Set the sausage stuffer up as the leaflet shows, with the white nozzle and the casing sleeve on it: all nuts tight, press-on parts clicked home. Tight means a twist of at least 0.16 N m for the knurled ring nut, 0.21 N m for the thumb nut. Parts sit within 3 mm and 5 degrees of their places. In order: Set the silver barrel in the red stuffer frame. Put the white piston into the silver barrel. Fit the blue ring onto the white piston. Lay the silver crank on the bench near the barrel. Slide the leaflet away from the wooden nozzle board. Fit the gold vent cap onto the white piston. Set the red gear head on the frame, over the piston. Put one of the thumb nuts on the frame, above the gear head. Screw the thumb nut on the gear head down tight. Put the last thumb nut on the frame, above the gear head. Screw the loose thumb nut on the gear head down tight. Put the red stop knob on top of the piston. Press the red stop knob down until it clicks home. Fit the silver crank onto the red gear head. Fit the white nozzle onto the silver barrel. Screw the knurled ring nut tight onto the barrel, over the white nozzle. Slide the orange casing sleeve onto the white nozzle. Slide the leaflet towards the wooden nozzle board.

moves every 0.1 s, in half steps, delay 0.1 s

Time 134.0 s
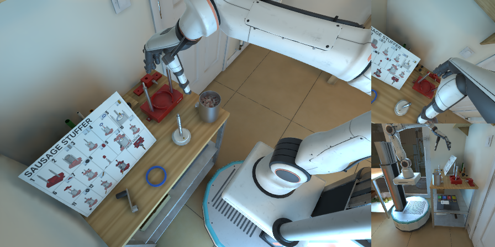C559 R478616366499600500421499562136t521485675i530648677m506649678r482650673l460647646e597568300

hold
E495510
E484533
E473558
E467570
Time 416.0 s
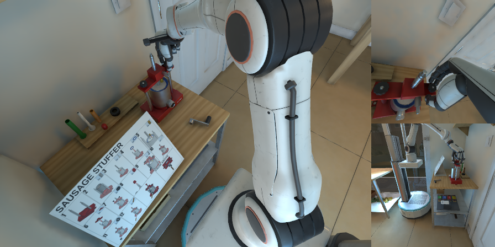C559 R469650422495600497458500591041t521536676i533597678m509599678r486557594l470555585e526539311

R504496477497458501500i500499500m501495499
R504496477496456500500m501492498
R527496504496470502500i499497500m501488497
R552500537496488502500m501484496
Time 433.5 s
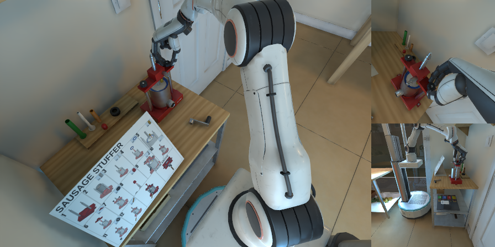C559 R471650425499600492403501523024t521552676i534597678m509596677r486558593l470555584e529555332

Rt505539482r500500496l501501496
Rt505539482i497480494r500500496l501501496
Rr500501496
Rr499501496l500501497
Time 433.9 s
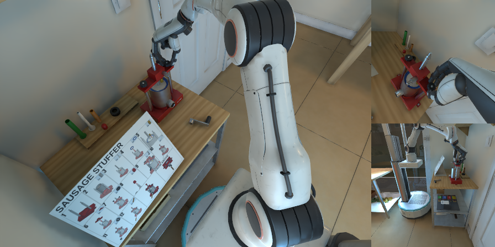C559 R471650425499600492403501523021t521553676i534595678m509594677r486557587l470556578e529555332

hold
Rr499501496l500501497
hold
Rr500501497l500501498
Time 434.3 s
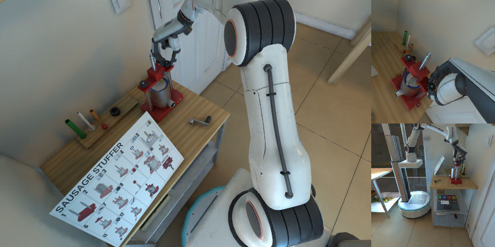C559 R471650425499600492403501523021t521553676i534595678m509594677r486558582l469558574e529555332

hold
R499498497r500502499l500501499
R497498498
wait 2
R499498497500512500500
R500500496500522500500
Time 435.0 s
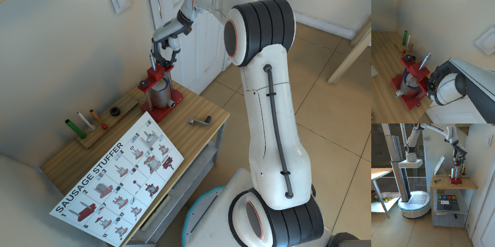C559 R471650425499600492403501523021t521552676i534595678m509594677r486560580l469559572e529556332

R499500495502526501500
R498500496503526499500
R498500496501526498500t509540482r499501499
R498500496500526500500
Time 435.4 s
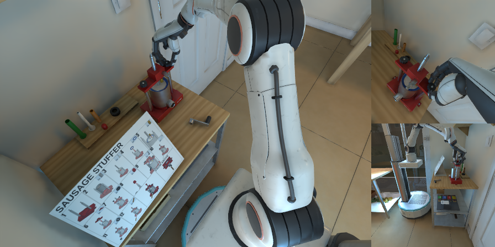C559 R471650424497600492408500539020t517553676i534594678m509594677r486560580l469559572e529551327

R499500497500526500500
R499500497501526498500t513539482
R497500498501526498500
R498500496500526500500t516539482
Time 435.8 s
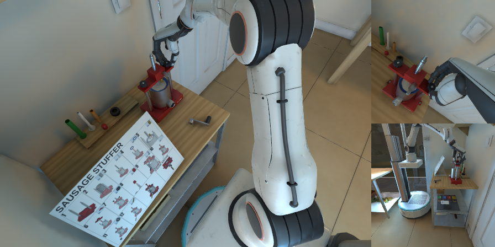C559 R471650424496600493417501555020t515553675i534594678m509594677r485561579l469559572e529547323

R498500496500520500500
R498500499501514498500
R498500499501512498500t519539482m499482493
R497500498500512500500
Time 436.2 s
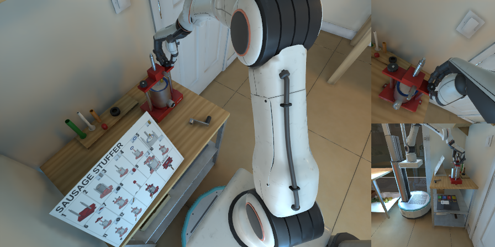C559 R471650424495600493424501565019t513553675i535593677m509594677r485561579l469559572e529544320

R497500498500510500500t520540482i496482494
R497500498500510500500
R497500498500512500500t522540482
R498500496500512500500
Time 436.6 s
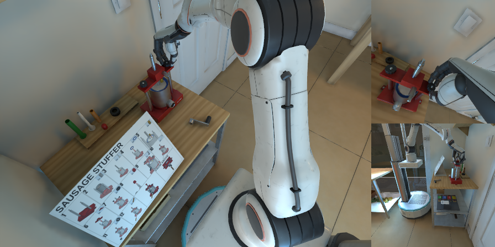C559 R471650424495600494428501570019t513553675i535593677m509594677r485561579l469559572e529543318

R497500498500510500500
R497500498500510500500t523540481i496481494
R498500496500512500500
R496500495500512500500
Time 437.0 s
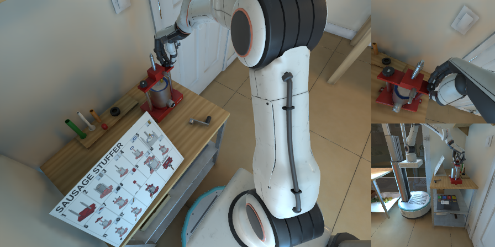C559 R471650424494600494433501574019t514553675i535594677m508592677r485561579l469559572e529542317

R496500495500518500500t523540481i495480493m500485494
R495500497500524500500
R495500497500528500500
R501498498500498500500
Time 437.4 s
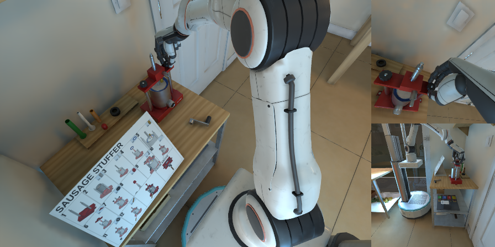C559 R470650423494600495442501582019t518552676i535594677m508592677r485561579l469559572e528541315

hold
hold
hold
hold
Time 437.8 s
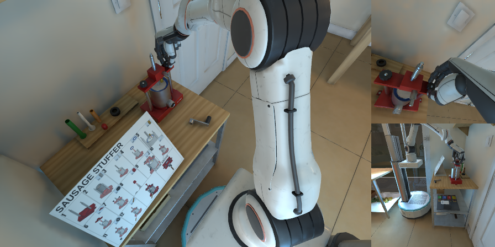C559 R471650423494600495440501580020t520552676i535594677m508592677r485561579l469559572e528541315

R497498498500514500500
R498498496500522500500
hold
R498498499500508500500t518541481i495478493
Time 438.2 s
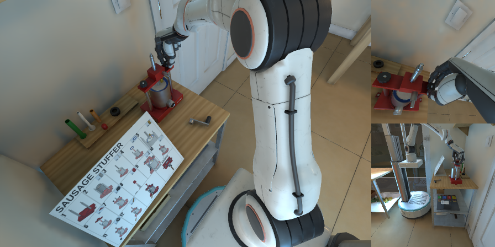C559 R471650423494600495444501583020t520552676i535594677m508592677r485561579l469559572e528540314

R498498499
hold
R501498498500500500500
hold
